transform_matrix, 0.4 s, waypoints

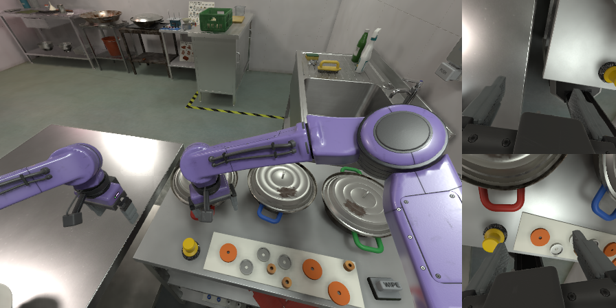R 434 25 164, 1 -14 -99, 23 -96 14, 94. L 430 309 170, 0 0 -100, -26 -97 0, 94. Base. Camera 133 -3 683, 72 -3 -70, -4 -100 0
right matrix: 0.973 0.228 0.011 0.434 0.228 -0.964 -0.139 0.025 -0.021 0.138 -0.990 0.164; gripper: 0.094
left matrix: 0.966 -0.260 0.002 0.430 -0.260 -0.966 0.003 0.309 0.001 -0.003 -1.000 0.170; gripper: 0.094
base: 0.000 0.000 0.000

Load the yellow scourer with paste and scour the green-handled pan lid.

right matrix: 0.966 0.260 0.002 0.381 0.260 -0.966 -0.001 0.118 0.002 0.002 -1.000 0.131
left matrix: 0.966 -0.260 0.001 0.430 -0.260 -0.966 0.002 0.309 0.001 -0.003 -1.000 0.170
